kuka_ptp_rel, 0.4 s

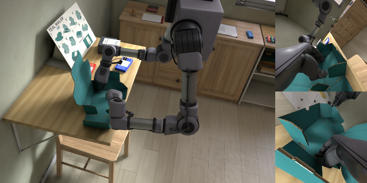R joints 0 0 92 -155 81 86, 411 -103 1016, 21 -20 -96, 4 98 -20, 0, tips 16 38 124, 21 52 124, 5 52 125, -12 43 56, -28 40 51. L joints -16 16 102 -103 74 74, 322 112 1095, 29 -36 -88, 7 93 -36, 33, tips 15 -22 125, 23 -71 125, 5 -71 125, -11 -40 66, -27 -38 59. Torso joints 739. Base. Camera 232 1193 2133, -2 -76 -66, -99 -6 10

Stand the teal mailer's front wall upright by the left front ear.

R: GRIP(0.3)
R: SET_thumb({thumb_x -0.5, thumb_y 6.5, thumb_z -3.3})
R: SET_index({index_x -0.1, index_y -2.6, index_z -0.3})
R: SET_middle({middle_x 0.0, middle_y -3.5, middle_z -2.2})
L: PTP_REL {A1 0.95, A2 -1.44, A3 -6.02, A4 0.10, A5 0.87, A6 -6.18}
L: GRIP(33.6)
